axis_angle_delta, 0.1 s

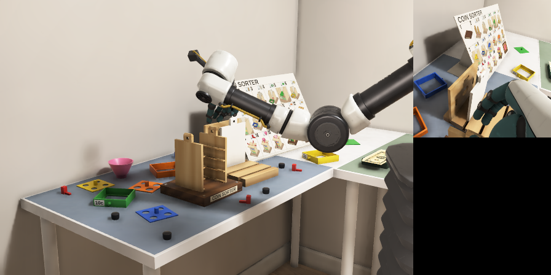R 590 -423 214, 40 -25 -88, -45 -89 4, 20, tips 15 29 125, 23 64 125, 6 65 125, -10 40 66, -22 39 59. Base. Camera 339 992 516, 18 -95 -24, -98 -19 -1

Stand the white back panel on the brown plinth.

position: -0.1 -0.3 0.1; rotation: -0.25 0.35 0.90 1.7; thumb: 0.0 0.0 0.0; index: 0.0 0.0 0.0; middle: 0.0 0.0 0.0; ring: 0.0 0.0 0.0; little: 0.0 0.0 0.0
base: 0.0 0.0 0.0
